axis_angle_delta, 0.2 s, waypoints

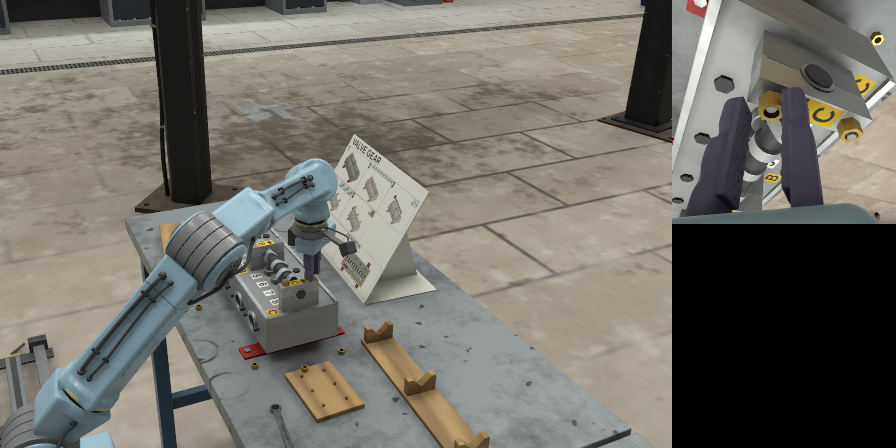R 602 189 185, -1 -1 -100, -76 -65 1, 20. Base. Camera 83 -1005 922, 39 81 -43, 90 -43 1

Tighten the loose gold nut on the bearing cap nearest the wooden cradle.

position: 0.1 0.1 0.0; rotation: 0.59 0.42 -0.69 0.3
base: 0.0 0.0 0.0
